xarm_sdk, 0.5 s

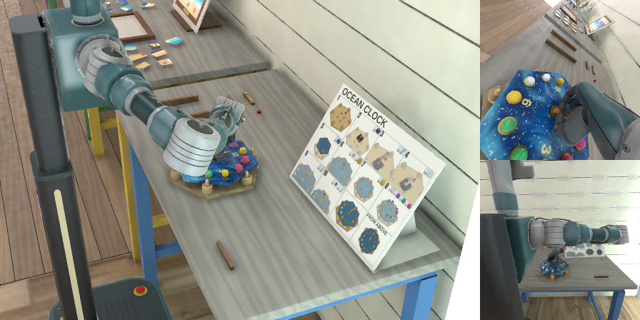R 344 -130 48, 1 0 -100, 19 98 0, 0, tips 17 36 106, 20 54 107, 7 45 63, -10 44 56, -22 41 51. Base. Camera -152 -1587 1049, 30 78 -55, 93 -36 0
arm.set_servo_cartesian([344.3, -130.3, 47.9, -180.0, 0.7, 169.0])
arm.set_gripper_position(0)
arm.move_thumb(16.6, 36.0, 105.5)
arm.move_index(19.7, 54.3, 107.3)
arm.move_middle(6.9, 44.7, 62.6)
arm.move_ring(-9.8, 43.6, 55.9)
arm.move_little(-22.0, 41.3, 51.1)
base.move(0.0, 0.0, 0.0)

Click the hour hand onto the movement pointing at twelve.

arm.set_servo_cartesian([341.7, -132.3, 48.5, -179.9, 1.0, 157.1])
arm.move_thumb(19.9, 45.1, 101.1)
arm.move_index(21.1, 43.2, 100.3)
arm.move_middle(6.8, 44.7, 62.6)
arm.move_ring(-9.9, 43.7, 55.5)
arm.move_little(-21.3, 41.6, 51.8)
base.move(-0.2, 0.0, 0.0)
